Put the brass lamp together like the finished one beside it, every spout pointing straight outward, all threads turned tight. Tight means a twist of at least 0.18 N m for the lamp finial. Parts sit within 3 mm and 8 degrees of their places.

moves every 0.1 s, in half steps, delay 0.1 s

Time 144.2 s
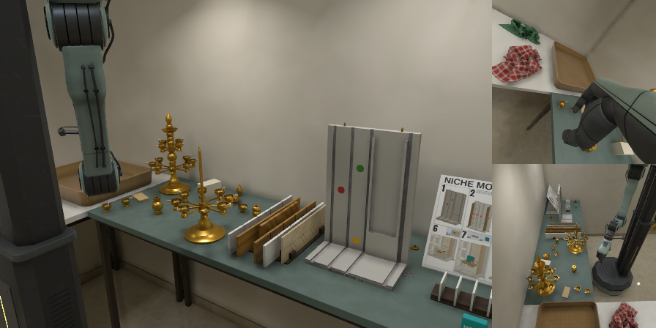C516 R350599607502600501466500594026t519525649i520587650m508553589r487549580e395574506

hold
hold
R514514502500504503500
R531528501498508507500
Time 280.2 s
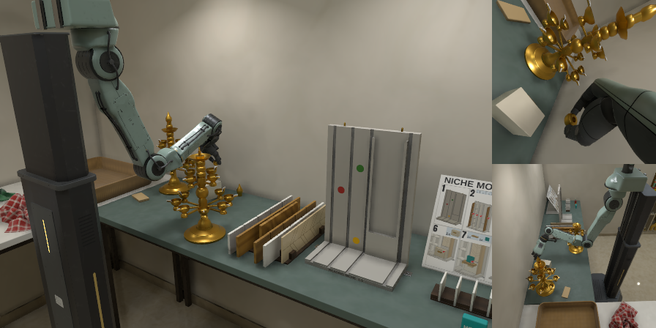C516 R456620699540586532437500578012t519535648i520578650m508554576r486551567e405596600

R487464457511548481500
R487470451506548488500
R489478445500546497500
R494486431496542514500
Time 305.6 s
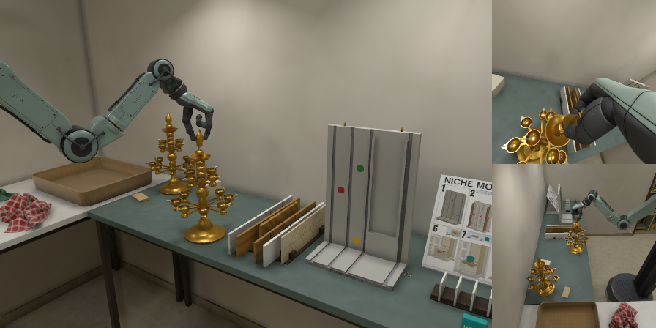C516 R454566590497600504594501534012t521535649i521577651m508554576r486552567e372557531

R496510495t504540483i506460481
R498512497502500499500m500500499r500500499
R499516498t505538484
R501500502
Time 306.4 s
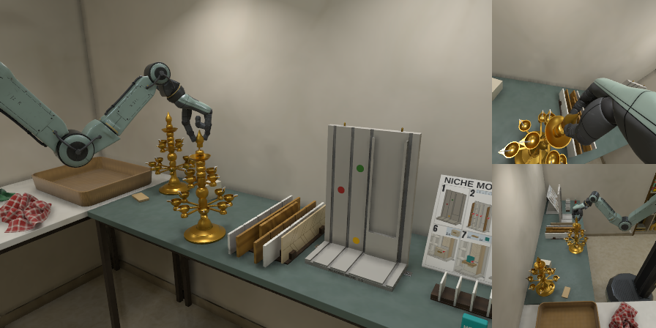C516 R454567590501600507594497534011t520536648i522577651m508554576r486551567e369559529

hold
R497500500
R496500498499500498500
R495498497498500497500
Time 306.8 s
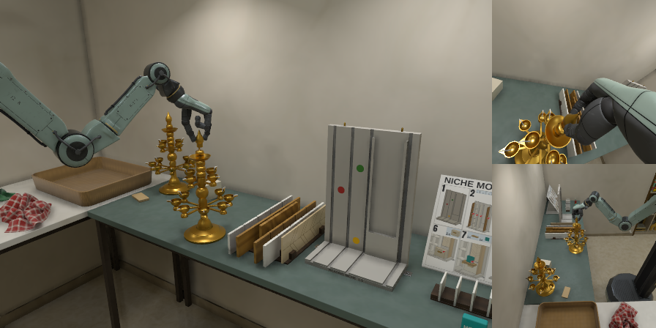C516 R454567590501600507594497534011t520536648i522577651m508554576r486551567e369559529

R495498497498500497500
hold
R500502500
R501506502
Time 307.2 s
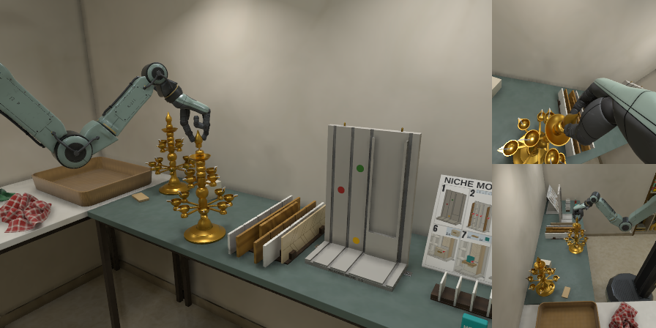C516 R453567589503600506594495534011t520536648i522577651m508554576r486551567e368560529

R500508500
R500510500
R500508500
R499508498
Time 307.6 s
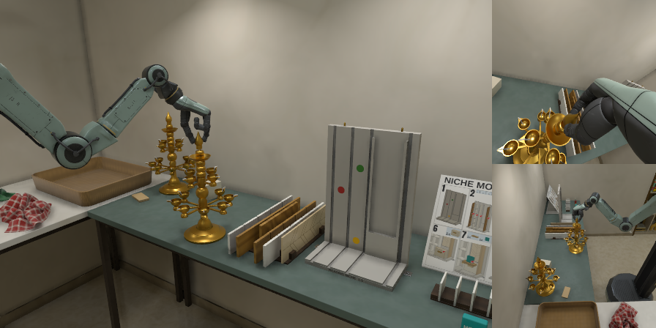C516 R453568589503600506594495534011t520536648i522577651m508554576r486551567e368561529

R499510498
R499512498
R500500500500500500500
hold
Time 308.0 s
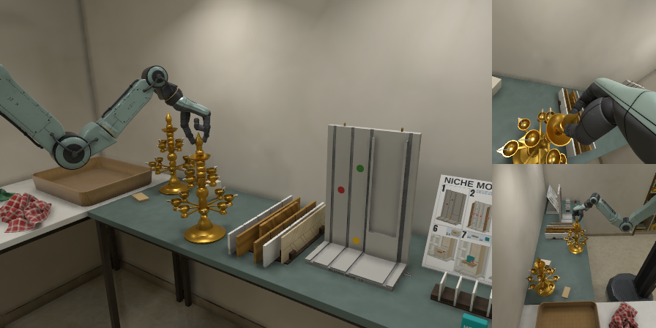C516 R453569589504600506594495534011t521536648i522577651m508554576r486551567e367561528

hold
hold
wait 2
Rt504532488i505467487
R499502498t501513497i501487497
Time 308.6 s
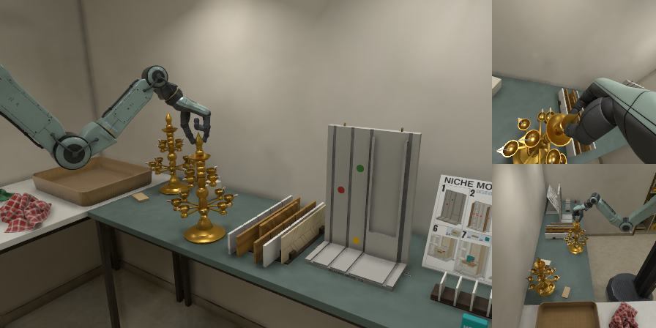C516 R453569589503600506594495534011t520536648i522577651m508554576r486551567e367561528

Rt500499500i501500500
Ri501500500
R500502497t500499500i501500500
Ri500500499
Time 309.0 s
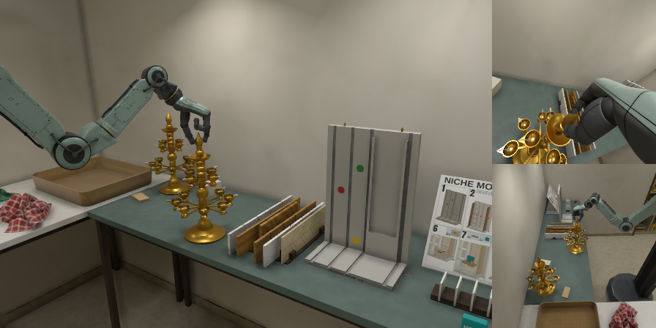C516 R453569589504600506594495534014t521534649i521580651m508554576r486551567e367561528

Rt500498500i500501500
Rt499495499i499504499m500499503r500499503
Rm500499507r500499506
Rt499497500i499502499r500499508
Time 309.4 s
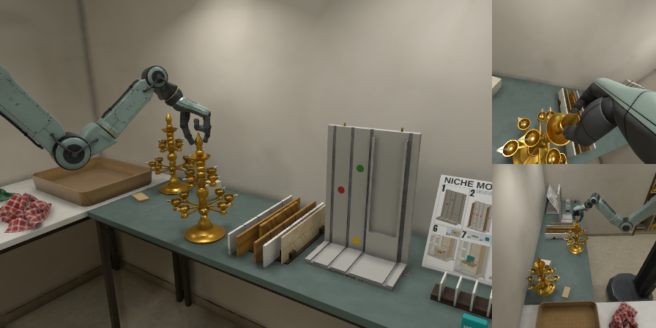C516 R453569589503600506594495534018t520531648i521582650m508554577r487551569e367561528

Rt499500501i499500500m500500507r500499507
Rm500500507r500499506
R500500500498500501500t500501500i500499500r500499504
R500502503494500505500m500499504r500499503
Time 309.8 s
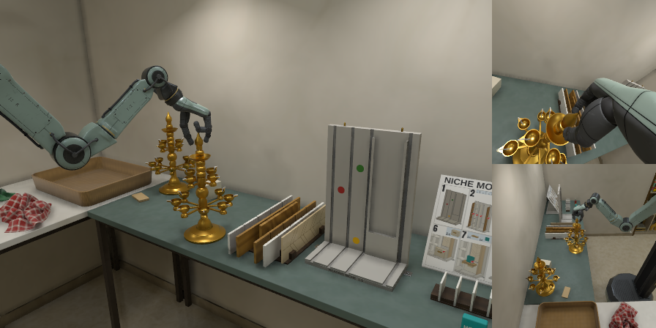C516 R453569589503600506594495534019t519529649i520583650m508553586r487549578e367561528

R501504507488500507500i500499500m500500502
R502502506491500505500
hold
hold
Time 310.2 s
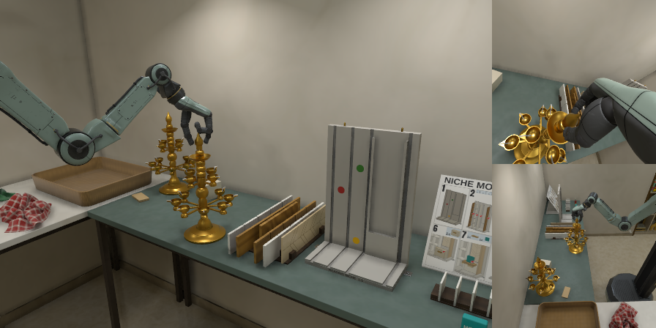C516 R453570590499600500594501534019t520530648i520583650m508552589r487548580e369559531

hold
hold
Rt500501500i500498500
Rt500504500i501494500
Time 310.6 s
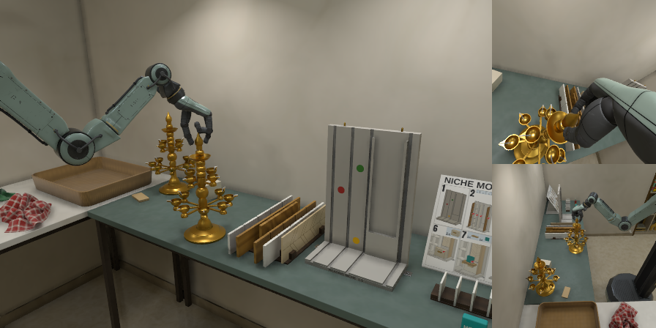C516 R453569589500600500594500534019t519530648i520583650m508553589r487548580e369559531

hold
Rt500504500i501494500
Rt500501500i500499499
Rt500504499i500493498m500500499r500500499
Rt500510498i501488497m500500496r500500497
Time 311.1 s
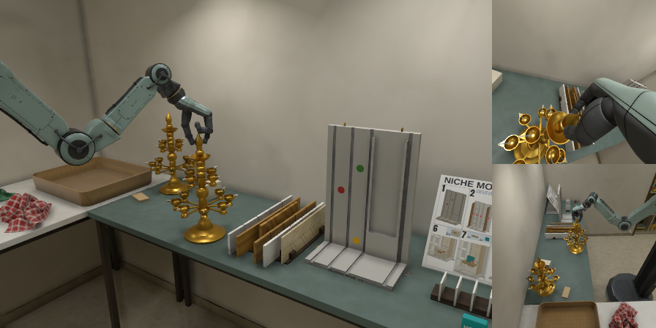C516 R453569589500600500594500534014t520533649i521579650m508553589r487548580e369559531

Rt501514496i502483495r500500496
Rm500500496
Rt501514496i502483495m500500496r500500497
Rm500500496r500500497
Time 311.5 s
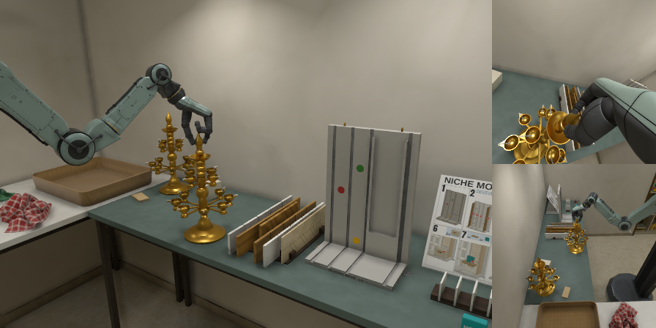C516 R454570590500600500594500534012t520534648i521577650m508553585r487548576e369559531

Rm500500496r500500497
Rm500500496r500501497
Rm500500496r500501497
hold
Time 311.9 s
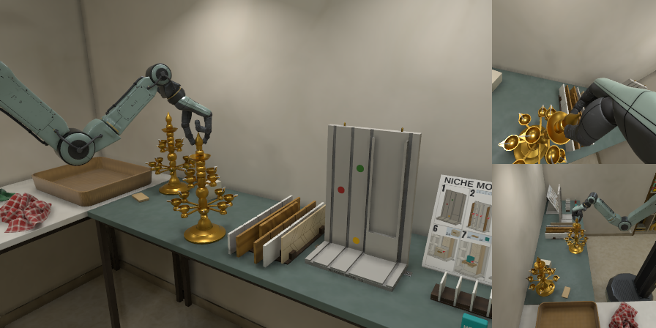C516 R454570590500600500594500534012t520534648i520577650m509553580r487549572e369559531

Rm500501497r500501497
hold
hold
Ri503484496r500501498
hold
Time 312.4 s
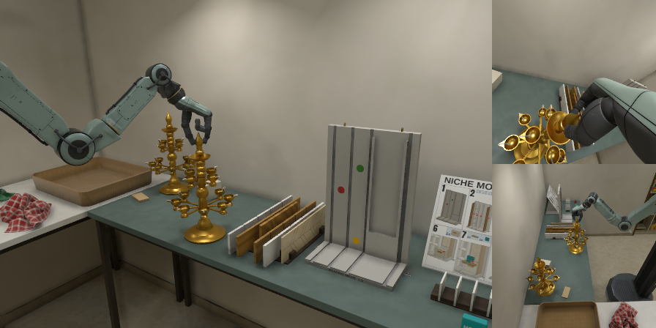C516 R454570590500600500594500534012t520534648i520578650m509554576r487550568e369559531

hold
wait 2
Rt501510498i501491498m500500501r500500501
Rt500497500i500503500m500500503r500499502
Rt498495500i501505500r500499503
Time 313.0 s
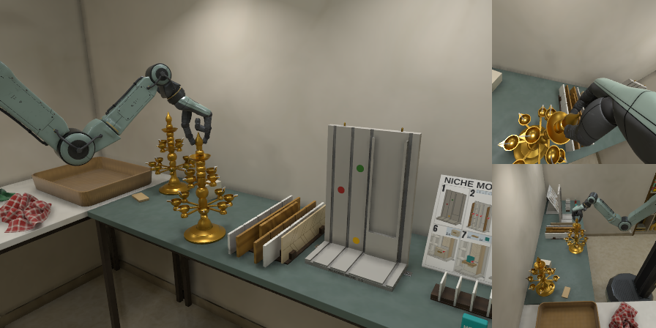C516 R454569589500600500594500534013t520534648i521578650m509554577r487551568e369559531

R498500501t492497500i507503500m500500503r500499503
Rt486502500i514497500m500500503r500500503
Rt483508500i517492500
Rt488510500i512490500m500500502r500500502
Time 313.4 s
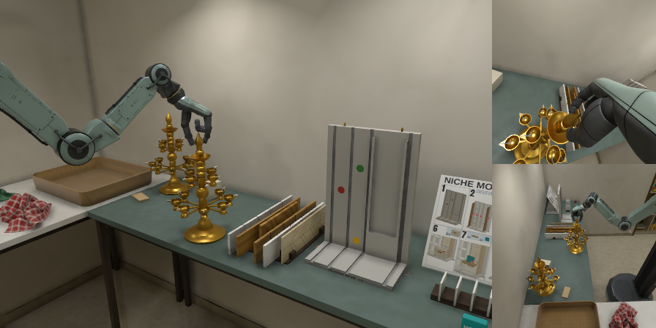C516 R453570590500600500594500534016t509532648i531580651m509554581r487550571e369559531

Rt497511500i503490499m500500502
Rt507514499i494487497
Rt512515498i491484495r500500501
Rt514509499i493488496m500500501
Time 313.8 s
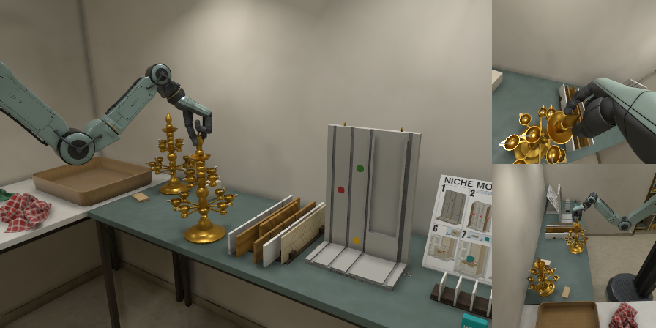C516 R453570590500600500594500534000t503543648i537570650m508554583r487550573e369559531

Rt514508499i494489496
Rt515508498i493489495
Rt515510497i492489495r500500501
Rt515511496i491488494
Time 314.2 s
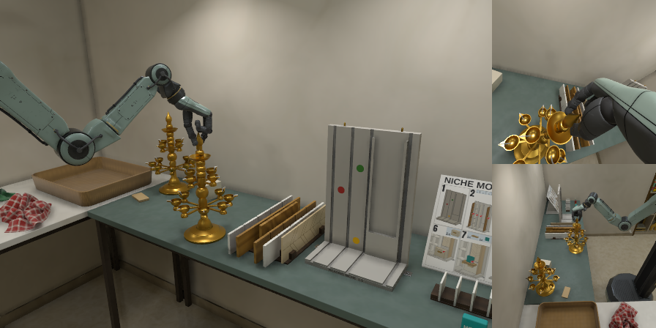C516 R454570590500600500594500534004t507540649i535572651m508554584r487550573e369559531

Rt515513496i492487495m500500501
Rt515514495i493486495
Rt513516495i494485495
Rt512517494
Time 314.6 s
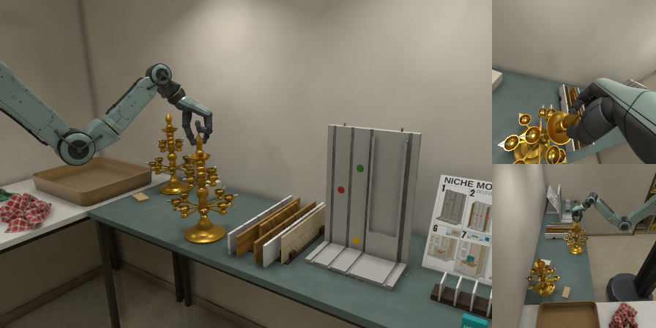C516 R454570590500600500594500534011t516535649i525577651m508554584r487550574e369559531

Rt504500500i497501500
Rt501497499i499504500
Rt500496500i500505500
Rt495497500i504503500
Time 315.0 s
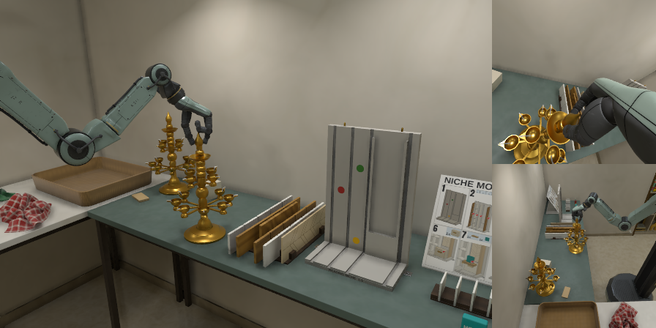C516 R453570590500600500594500534015t521533648i520580651m509554584r487550574e369559531

Rt487500500i511499500
Rt481506500i517494500
Rt483510500i516490500
Rt492511499i508490499
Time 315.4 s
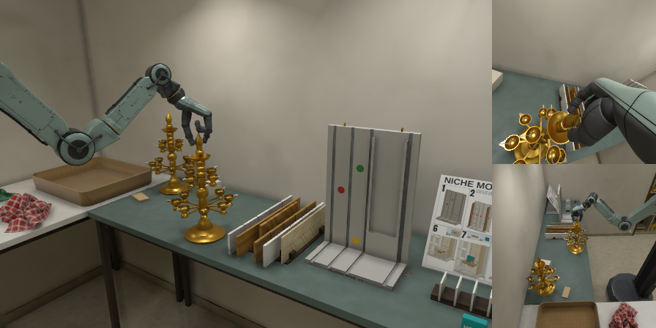C516 R453570590500600500594500534014t506533649i534579651m509554584r487550574e369559531

Rt504513499i498487498
Rt512515498i492485496
Rt514509500
Rt514509499i493489496
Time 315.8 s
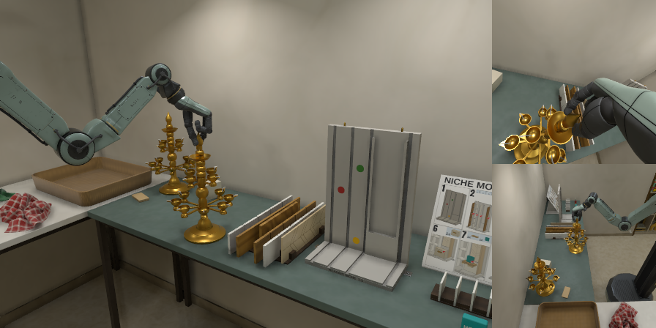C516 R453569590500600500594500534000t504543648i537569650m509554584r487550574e369559531

Rt513508499i493489496
Rt513509497i492489495
Rt514510497i492488495
Rt515512495i492488494
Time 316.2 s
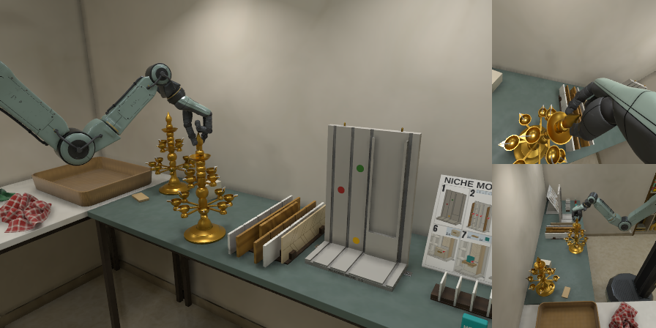C516 R453569590500600500594500534005t508539649i533573651m509554584r487550574e369559531

Rt515513495i493487494
Rt514515495i493485495
Rt512516495
Rt505500500i495500500
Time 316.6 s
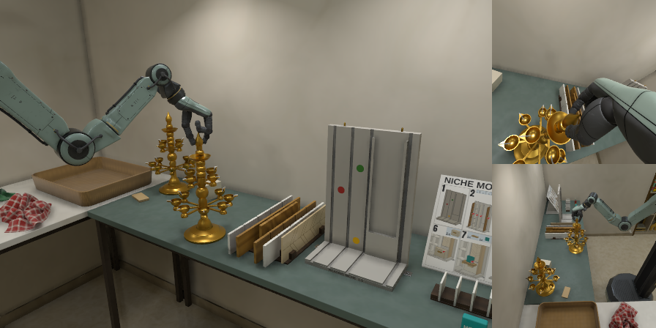C516 R454570590500600500594500534012t518535649i523577651m509554584r487550574e369559531

Rt502498500i498502500
Rt501495499i499504499
Rt498496499i502503499
R500500500t491499500i509501500
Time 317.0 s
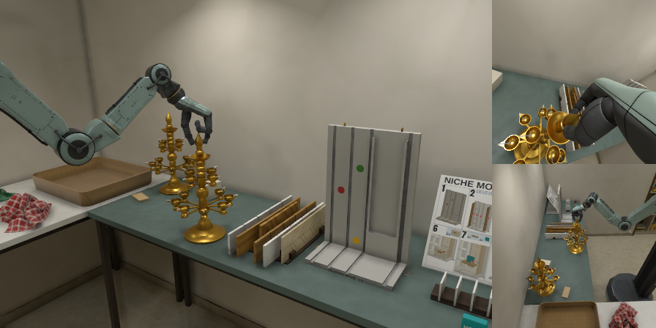C516 R453570590500600500594500534017t521531648i520581650m509554584r487550574e369559531

Rt483504500i515496500
Rt481509500i517491500
Rt488510500i512490500
Rt499512500i502489499
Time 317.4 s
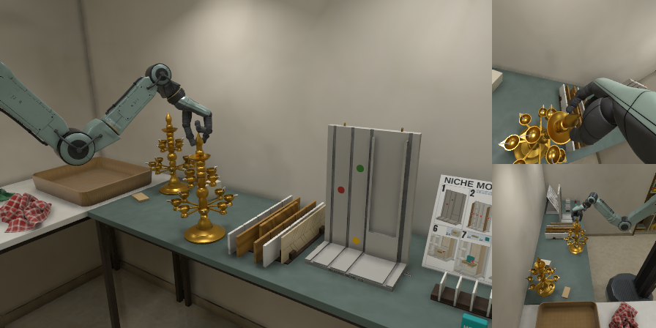C516 R453570590500600500594500534011t503535648i537576650m509554584r487550574e369559531

Rt509515499i494486497
Rt513515498i491484495
Rt514509499i493489496
Ri493489496
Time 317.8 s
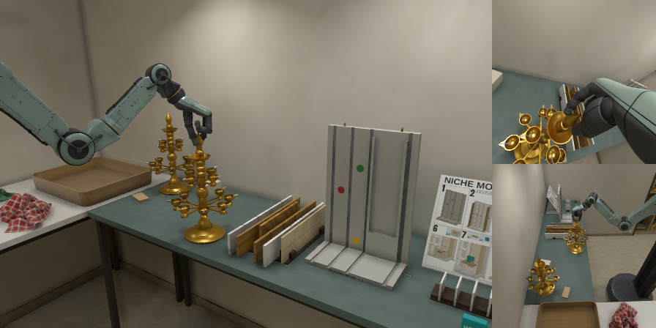C516 R453570590500600500594500534000t503543648i537570650m509554584r487550574e369559531

Rt514509498i492489495
Rt515510497i492489495
Rt515511496i492488494
Rt514513495i492487494
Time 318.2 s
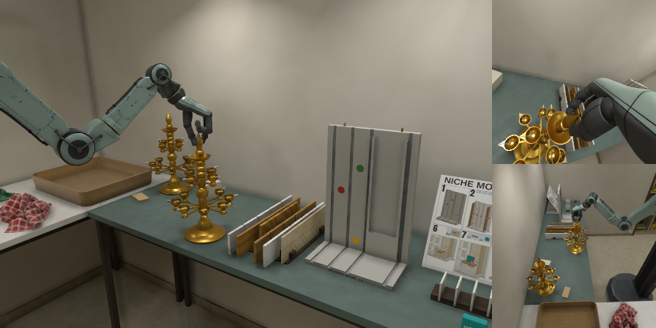C516 R454570590500600500594500534006t509538649i532574651m509554584r487550574e369559531

Rt514514495i493486495
Rt512516495i494484495
Rt510517494i497484495
Rt503499499i497501500
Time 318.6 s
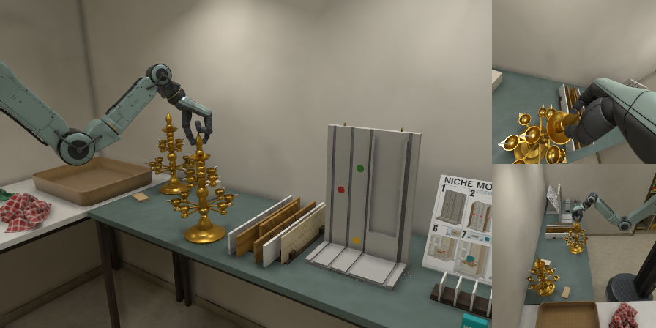C516 R454570589500600500594500534012t519535649i522577651m509554584r487550574e369559531

Rt501496499i499504500
Rt500495500i500505500
Rt494497500i506502500
Rt486502500i513498500
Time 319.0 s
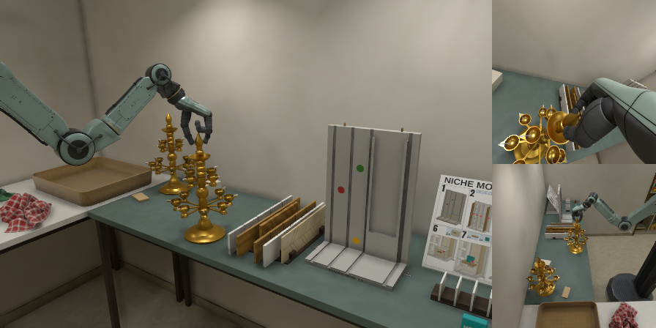C516 R453570590500600500594500534018t521531648i520582650m509554584r487550574e369559531

Rt481508500i518493500
Rt484510500i515491500
Rt494511500i506490499
Rt505513499i496487497
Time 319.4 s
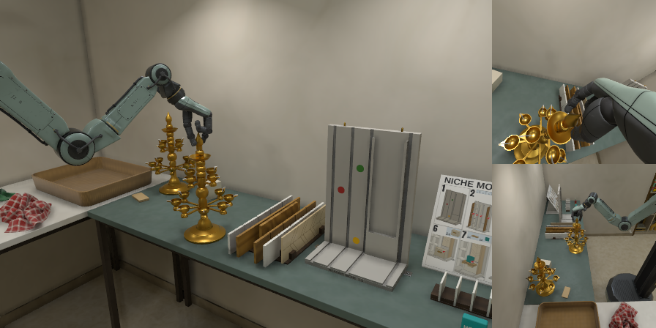C516 R453570590500600500594500534008t501537648i540575651m509554584r487550574e369559531

Rt512515498i491484495
Rt514509499i492488496
hold
Rt514508499i493489496
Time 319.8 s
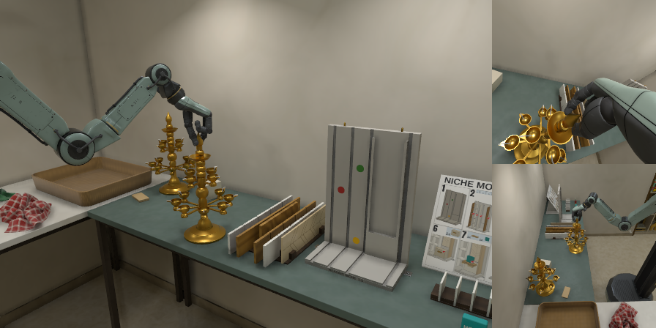C516 R453570590500600500594500534001t504542648i536570650m509554584r487550574e369559531

Rt514510497i492489495
Rt516511497i492489495
Rt516512496i492488495
Rt515514495i493486495
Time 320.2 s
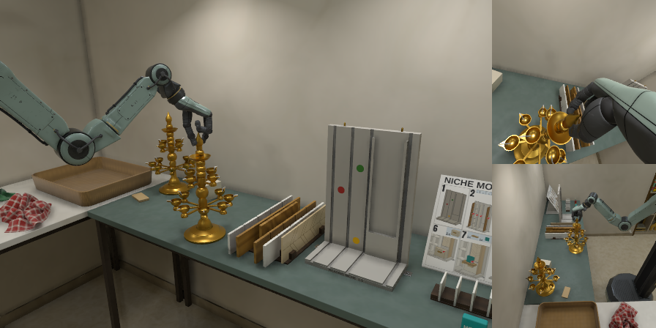C516 R454570590500600500594500534008t510537649i531575651m509554584r487550574e369559531

Rt514516495i494485495
Rt511517494i496484495
Rt504500499i496501500
Rt502497499i498504500
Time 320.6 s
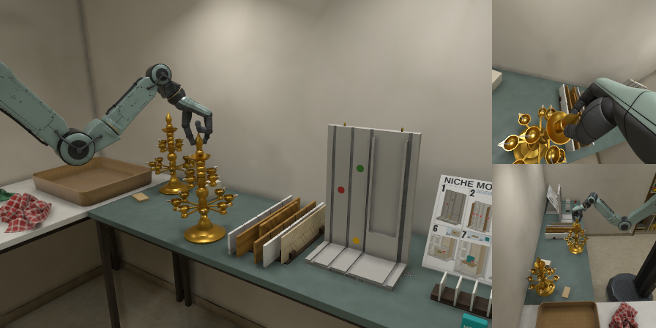C516 R454570589500600500594500534012t521534649i521577651m509554584r487550574e369559531

Rt500496500i499505500
Rt497497500i503503500
R500500500t489500500i510500500
Rt482505500i516495500
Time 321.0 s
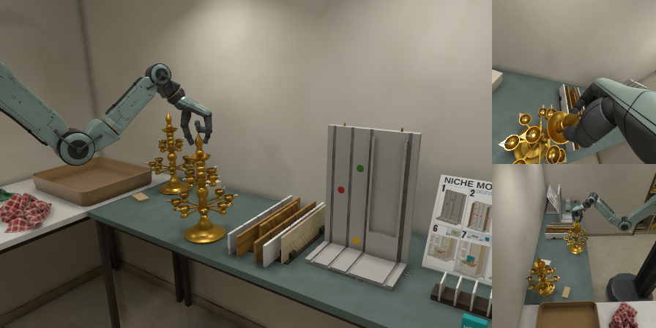C516 R453570590500600500594500534018t518530648i524582651m509554584r487550574e369559531

Rt482509500i517491500
Rt490510500i510490499
Rt501512499i500488498
Rt510515498i493485496
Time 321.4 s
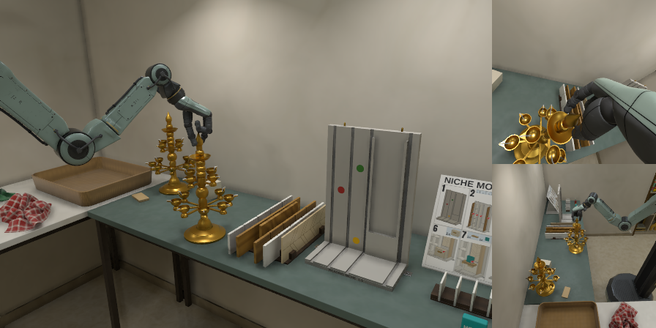C516 R453570590500600500594500534005t501539649i540572650m509554584r487550574e369559531

Rt512515498i491485495
Rt513509499i493489496
Rt514508499i493489496
Rt515509498i493489496
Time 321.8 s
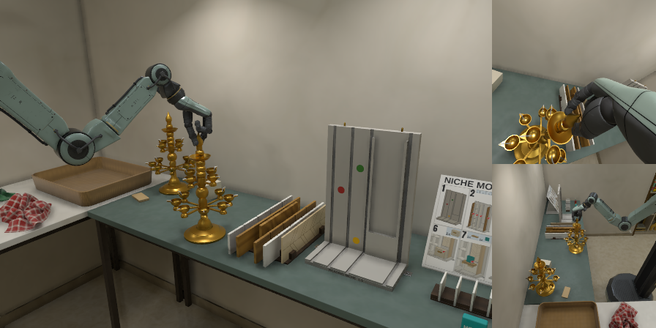C516 R453570590500600500594500534001t504542648i536570650m509554584r487550574e369559531

Rt515510497i492489495
Rt516512496i492488495
Rt515513495i492487494
Rt514515495i493485495
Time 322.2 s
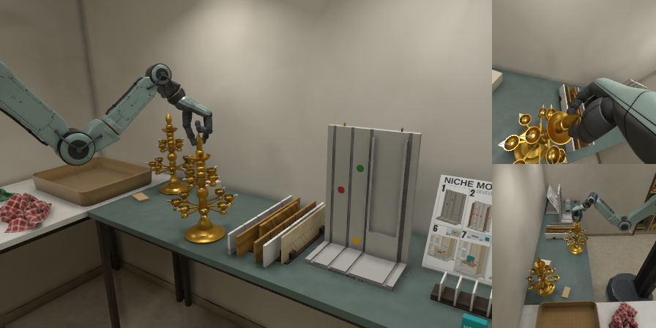C516 R454570590500600500594500534009t511536649i530575651m509554584r487550574e369559531

Rt513516495i495484495
Ri498484495
Rt503498500i498502500
Rt501495500i499505500
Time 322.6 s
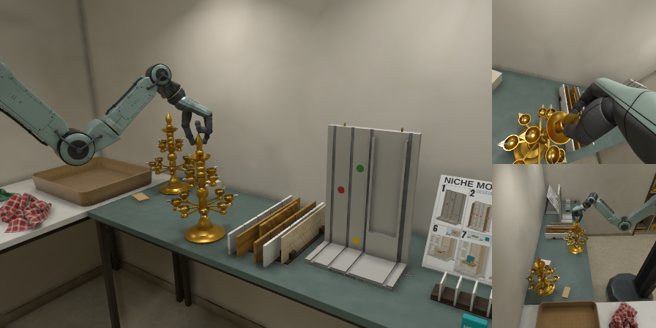C516 R454570589500600500594500534012t522534649i521578651m509554584r487550574e369559531

Rt498495500i500504500
Rt492498499i507502499
Rt484503500i514497500
Rt481508500i518492500
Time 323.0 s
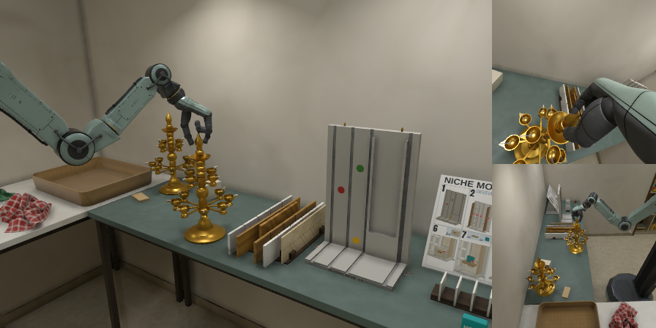C516 R453570590500600500594500534018t517530648i524581650m509554584r487550574e369559531

Rt486510500i513490500
Rt497512499i504489499
Rt507514499i495487497
Rt512515498i491485495
